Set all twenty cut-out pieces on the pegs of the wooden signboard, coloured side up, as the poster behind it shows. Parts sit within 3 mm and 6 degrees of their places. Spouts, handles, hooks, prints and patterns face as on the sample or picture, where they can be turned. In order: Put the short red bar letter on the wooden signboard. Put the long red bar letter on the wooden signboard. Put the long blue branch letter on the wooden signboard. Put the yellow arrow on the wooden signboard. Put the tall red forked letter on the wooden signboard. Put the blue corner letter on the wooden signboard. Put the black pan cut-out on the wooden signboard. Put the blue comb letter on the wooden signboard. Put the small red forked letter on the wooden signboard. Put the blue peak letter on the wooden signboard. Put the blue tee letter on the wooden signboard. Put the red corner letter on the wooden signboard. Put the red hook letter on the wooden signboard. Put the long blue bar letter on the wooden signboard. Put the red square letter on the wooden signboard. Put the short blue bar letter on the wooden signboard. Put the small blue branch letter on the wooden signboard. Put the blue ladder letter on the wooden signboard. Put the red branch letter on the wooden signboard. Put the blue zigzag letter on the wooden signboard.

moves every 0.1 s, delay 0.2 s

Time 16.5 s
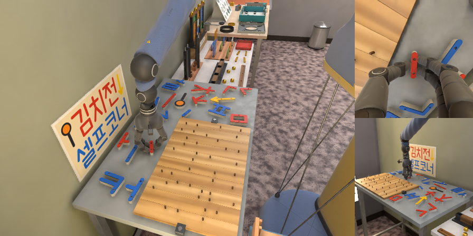C538 R466672427495600500401495488012t500482677i515517678m485517678e520530507

R502481498500498500500t500510495i500493497m500493497
R505476492500492500500t500513494i500490496m500490496
R509475483500485500500
R514478469500473500500e495478482
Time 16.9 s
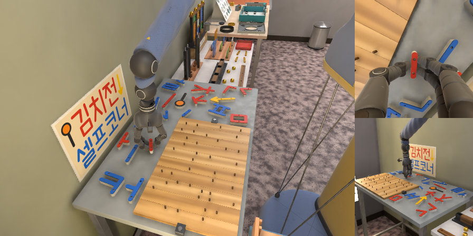C538 R467665426495600499402495483010t500484676i515516678m485516678e520526508

R520485458501462500500e493479471
R524493451501456500500e492484463
R524500450500455500500e493490462
R521504455499459500500e494494463
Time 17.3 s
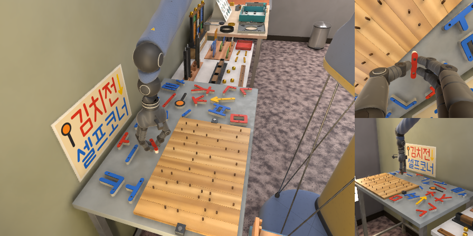C538 R475659409495600497424494435010t500484676i515516678m485516678e518516497

R519508464500466500500e496498470
R512506476500477500500e497502477
R508507487500487500500e498506486
R502501494499495500500e500502495
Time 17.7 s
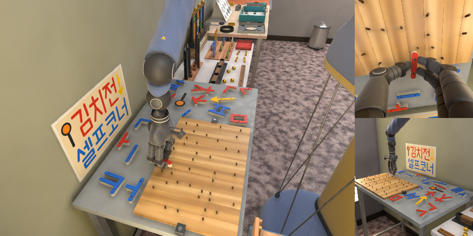C538 R483662394497600495466495406010t500484676i515516678m485516678e517514483

R502501498e500504499
hold
hold
hold
